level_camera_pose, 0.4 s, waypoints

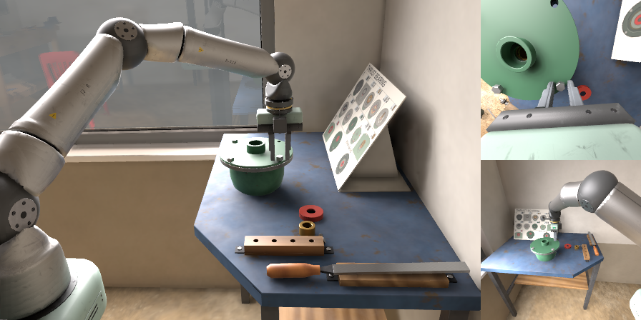R 80 428 964, 0 100 0, 100 0 -5, 26. Camera 553, -2 41 91, 100 5 0
R520607491500600500600500495026

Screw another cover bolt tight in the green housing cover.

R520607491500600500567500574026
